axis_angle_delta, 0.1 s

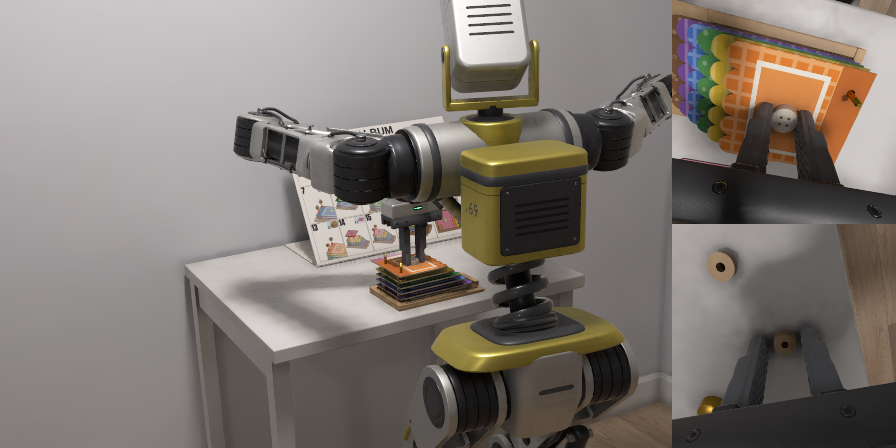R 358 -238 15, 0 0 -100, 1 -100 0, 29. L 283 44 79, 0 0 -100, -14 99 0, 20. Base. Camera -1269 672 653, 92 -28 -29, -31 -95 -5

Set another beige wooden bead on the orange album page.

right position: 0.0 0.0 0.1; rotation: 0.29 -0.89 0.35 0.1; gripper: 0.9
left position: 0.0 0.0 0.0; gripper: 0.0
base: 0.0 0.0 0.0
